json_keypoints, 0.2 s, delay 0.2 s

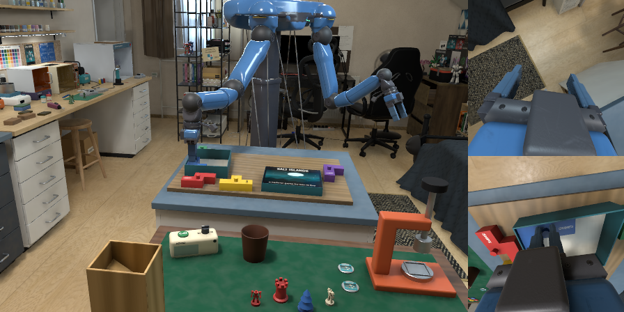R 327 -771 74, 0 0 -100, -76 65 0, 16. L 563 303 152, 49 9 -87, 18 -98 0, 94. Base. Camera 1590 -1523 592, -75 57 -33, 60 80 2
{"right": {"points": [327.5, -770.9, 193.7, 340.5, -782.8, 73.7, 313.4, -759.8, 73.7]}, "left": {"points": [504.1, 292.6, 255.7, 573.5, 247.2, 151.9, 552.8, 359.3, 151.6]}, "base": [0.0, 0.0, 0.000]}

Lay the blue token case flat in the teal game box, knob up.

{"right": {"points": [327.6, -770.9, 185.1, 334.8, -777.9, 65.1, 319.6, -764.9, 65.1]}, "left": {"points": [504.1, 292.7, 255.6, 573.5, 247.2, 151.9, 552.8, 359.3, 151.5]}}
